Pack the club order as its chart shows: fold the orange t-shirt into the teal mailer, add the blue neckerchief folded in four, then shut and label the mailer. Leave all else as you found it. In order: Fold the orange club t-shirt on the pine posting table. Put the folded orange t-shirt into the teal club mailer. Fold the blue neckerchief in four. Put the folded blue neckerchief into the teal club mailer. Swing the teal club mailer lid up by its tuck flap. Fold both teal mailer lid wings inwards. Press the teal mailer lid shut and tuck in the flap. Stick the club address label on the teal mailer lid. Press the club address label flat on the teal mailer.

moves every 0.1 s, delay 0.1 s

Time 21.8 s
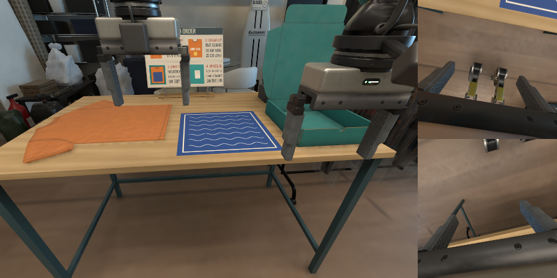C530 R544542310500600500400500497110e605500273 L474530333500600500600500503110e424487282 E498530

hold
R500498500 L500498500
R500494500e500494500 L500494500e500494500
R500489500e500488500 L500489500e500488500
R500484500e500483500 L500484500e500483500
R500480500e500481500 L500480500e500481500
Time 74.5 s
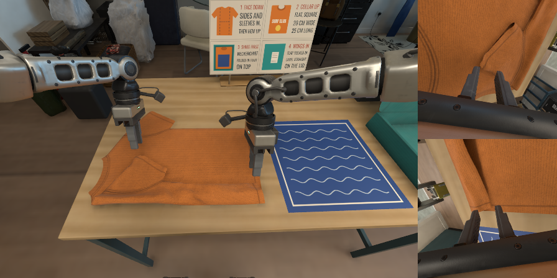C550 R531613316502591460498540591028e583532303 L445612338501591459503459409028e412536302 E500550

R500488504513500501503 L500487504513500500503
R500488504513500500500 L500488504513500500500
R500488503512500500500e506482495 L500489504512500500500
R500493502507500500500e503488497 L500493502507499500500
hold
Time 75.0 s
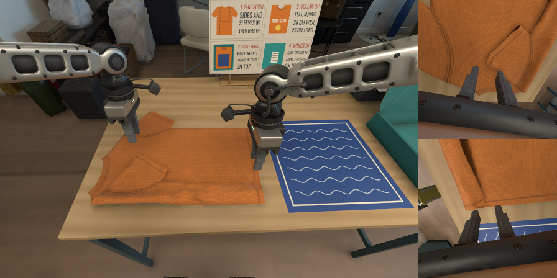C550 R530606318501598481498519598028e589523300 L445605340501598480502480402031e402528297 E500550

hold
R500500500
hold
hold
L500500500
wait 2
B504500501
B517500503
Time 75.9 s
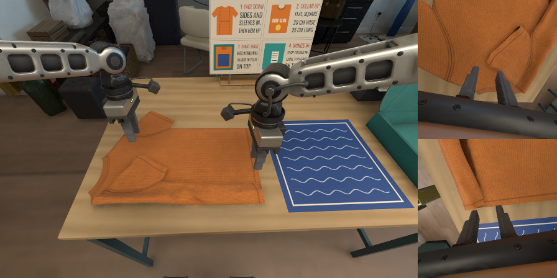C550 R530606318501598483498517598031e589522300 L445605340501598482503482402031e401528296 E500550

B532500505
B544500506
B547500507
B541500506
B527500504
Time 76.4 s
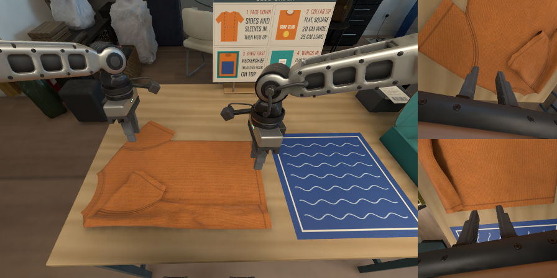C550 R530606318501599483498517598031e589522302 L445605340501598482503482402031e401528298 E500550

hold
hold
R500500500 L500499500 B500500500
R501505510502500500500 L501506513502500500500
R503511521504501500500 L502513526504501500500
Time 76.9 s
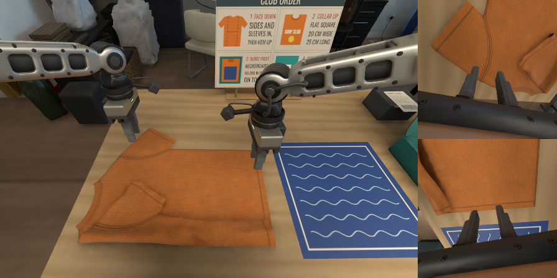C550 R530606319501599483498517599031e589522300 L445604340501598482503482402031e401528297 E500550

R503513523505501500500 L502514528505501500500
R503512522505500500500 L502512528505501500500
R503512524504500500500 L502513529505501501500
R503513524505501501500 L502514529505501501500
R503512523505501501500 L502513529506501500500
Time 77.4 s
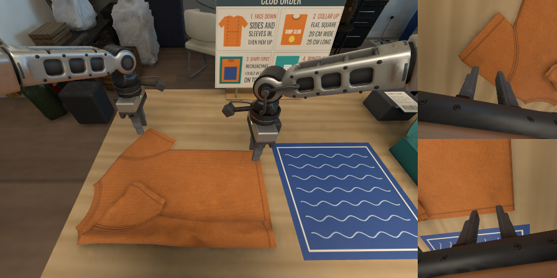C550 R532612330501600490499510600031e587526301 L446612355500599490502490401031e410534302 E500550

R503511521504501500500 L502512526505501500500
R502507514503500500500 L501508516503501500500
hold
hold
hold
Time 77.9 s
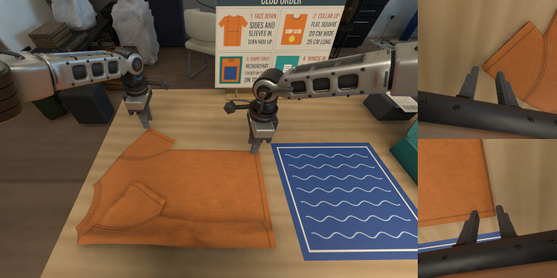C550 R533617339500600496499504600031e585529302 L446617365500600496500496400031e419539304 E500550

R499506501 L500506502e504501501
R499512502 L500512503e508504502
R500514502 L500514503
R500513501 L500513502
R500509500 L500509501
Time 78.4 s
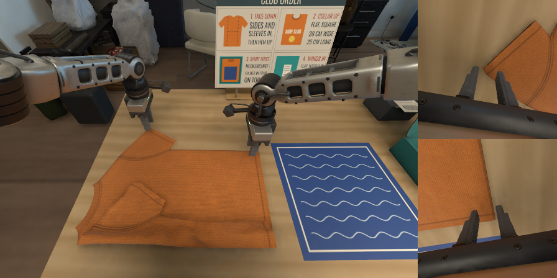C550 R533621340500600497499503600031e584532303 L446621366500600496500496400031e421541305 E500550

R500505501 L500506501
R500504500 L500504500
R500504500 L500504500
R500503500 L500504500
R499503500 L501504500
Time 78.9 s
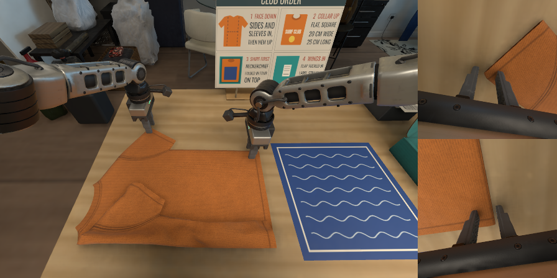C550 R533624340500600497499503600031e583534303 L446624366500600497500497400031e423543305 E500550

L500502500
R500501500
hold
hold
R500501499500500500496 L500500499500500500496
R500501498500500500491 L500500498500500500491
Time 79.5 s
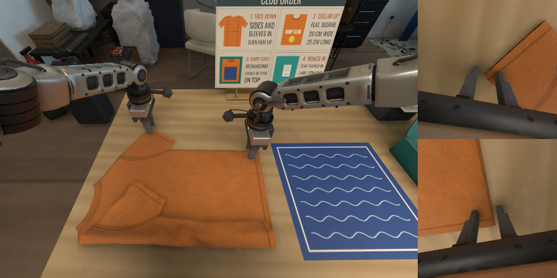C550 R533625340500600497499503600029e582534303 L446625366500600497500497400030e423544305 E500550

R500501498 L500501498
R500501497500500500496 L500501498500500500496
R500501497 L500500497
R501501498500500500496 L500501497500500500496
R501501498 L500501498
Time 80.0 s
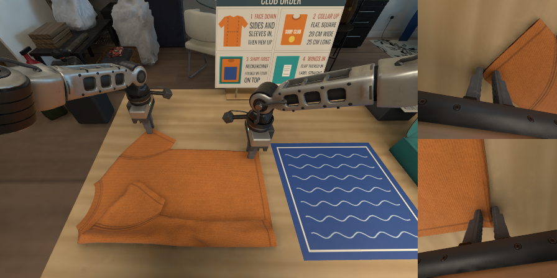C550 R533625338500600497499503600014e583534303 L446625365500600497500497400014e422543305 E500550

R501501498500501500496 L500500498500500500496
R500501497 L500501498
R500501497500500500497 L500501498500500500497
L500501498
R501502498500500500495 L500501498500500500495
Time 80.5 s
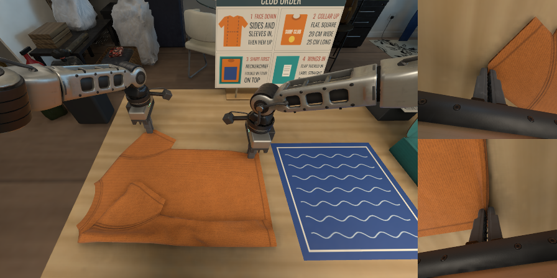C550 R533625337500600497500503600004e584534303 L446625364500600497500497400004e420543305 E500550

L500501497
R500501498
R500502498
hold
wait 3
R501498498501500499500 L500493497501500500500
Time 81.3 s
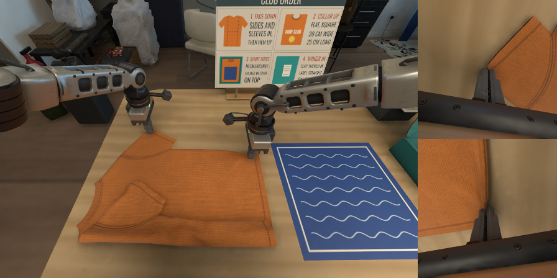C550 R533625337500600497500503600002e584534303 L446625363500600497500497400002e419542304 E500550

R501495497502500499500 L500484496502500500500
R500493498502500500500 L500479496502500500500
R500492498502500500500e503491499 L500480495502500500500
R500492498504500500500 L500481493502500500500
R499493497505500500500 L500481491502500500500
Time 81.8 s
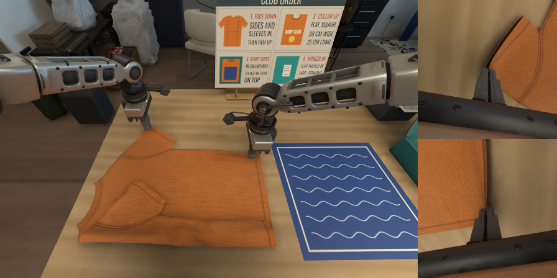C550 R533623335500600499500501600002e585531302 L446619361500600500500500400002e413537302 E500550

R500494496504500500500 L500481489502500500500
R500493497504500500500e503497498 L500481489502500500500e487484493
R500493497505500500500e505491497 L500482489502500500500
R501493497505500500500 L500482489502500500500
R500494496505500500500 L500483486502500500500
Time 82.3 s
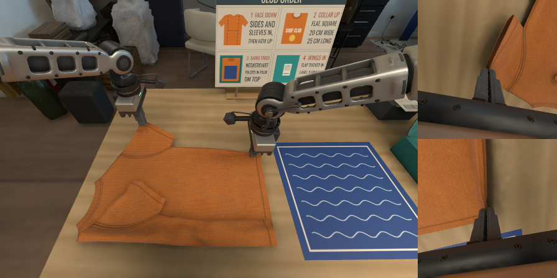C550 R533618333500600509500491600002e588526301 L446606355500600504500504400002e405527299 E500550

R500496494505500500500 L500487482502500500500
R500495494505500500500 L500487481502500500500
R500495494505500500500 L500487481502500500500
R500495495505500500500 L500487482502500500500
R500496494505500500500 L500488481502500500500
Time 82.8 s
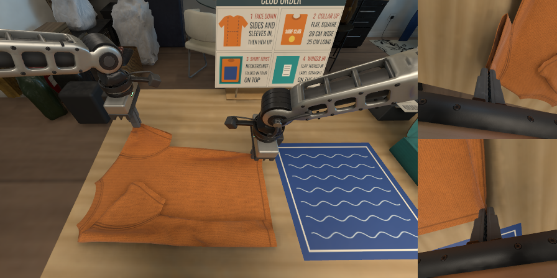C550 R533615331500598518500482598002e590523299 L446599346500600509500509400002e397523293 E500550

R501497493506500500500 L500491480502500500500
R501498493506500500500e505505497 L500495478502500500500
R500499494506500500500e506508497 L500497478502500500500
R500500494506500500500e506509497 L501497478502500500500
R500499494506500500500 L501496478502500500500
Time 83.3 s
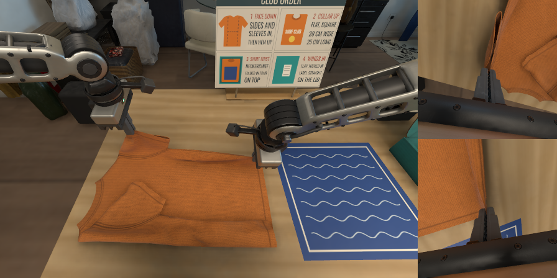C550 R533614327500596527500473596002e593524298 L446595336500599513500513401002e390520286 E500550

R500499493506500500500 L500497478502500500500
R500500493506500500500 L500501478502500500500
R500502493506500500500 L500506479502500500500
R501503494505500500500 L500508479502500500500e495501493
R500503494505500500500 L500508479502500500500
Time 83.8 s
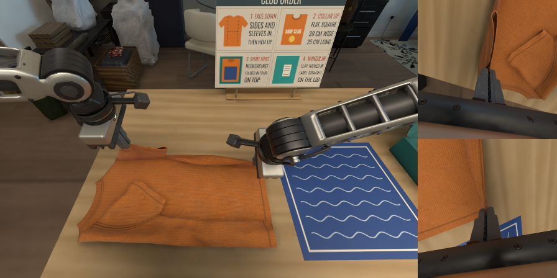C550 R533613324500592538500462592002e595527297 L446594323500598517500517402002e385521280 E500550

R500502493505500500500 L500507480502500500500
R500502494506500499500 L500508480502500500500
R500503494506500500500 L500511482502500500500
R500504495505500500500 L500514483503500500500
R500505495505500500500 L500515484503500500500
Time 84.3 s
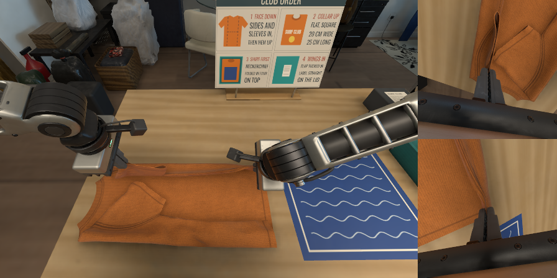C550 R533615320500587549500451587002e595531297 L447599311500598522500522402002e382523276 E500550

R500505495505500500500 L500515484503500500500
R500505495505500500500 L500516484503500500500
R500505496506500500500 L500516485503500500500
R500506496507500500500 L500519486505500500500
R499507495507500500500e490508505 L500522488506500500500e498522497
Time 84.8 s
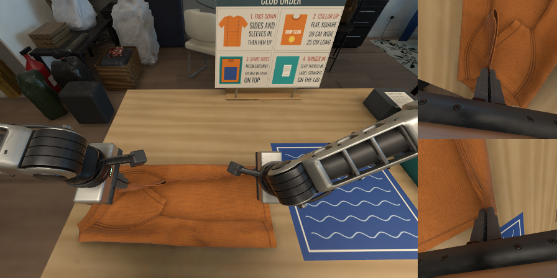C550 R533618317500582557500443582002e595537297 L446608302500596527500527404002e380529275 E500550

R495508493507500500500e465489520 L500523489507500500500
R497505497507500499500e442468529 L500521490507500500500e500522497
R502502501505501499500e456472519 L500513494e500515497
R504500502 L500504498
hold
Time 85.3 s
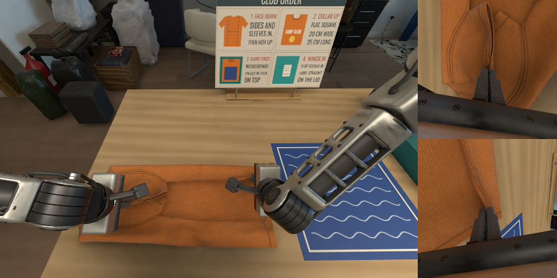C550 R532621315500574567500433574002e577530305 L447619297500593537500537407002e381540273 E500550

hold
hold
hold
hold
R501501494497500500500 L500500497499500500500
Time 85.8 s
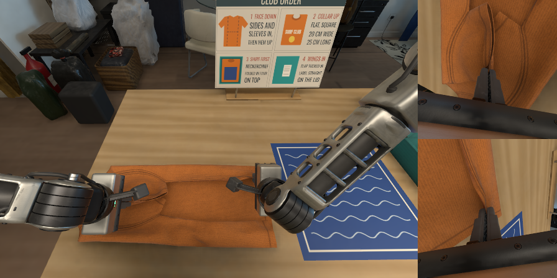C550 R533621316501575567500433575002e577530305 L447619297500593537500537407002e380540273 E500550

R501501489494499500500e510501496 L500501495497500500500
R501501488493499500500e514502495 L500501494497500500500
R501501487493500500500e512501496 L500501494497500500500
R499500487493500501500e510501497 L500501493496500500500
R500500489493500500500e510500497 L500501494496500500500
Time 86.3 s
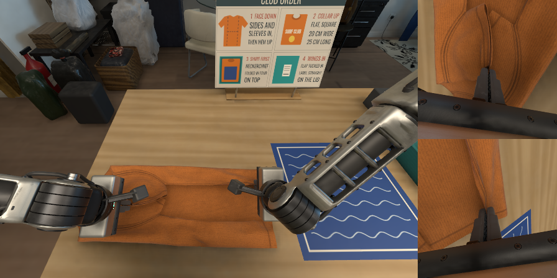C550 R533621310500581559500441581002e581530304 L447619294500594533500533406002e380539273 E500550

R500500493495500500500 L500500497
L500500499
hold
hold
hold
L500500496497500500500
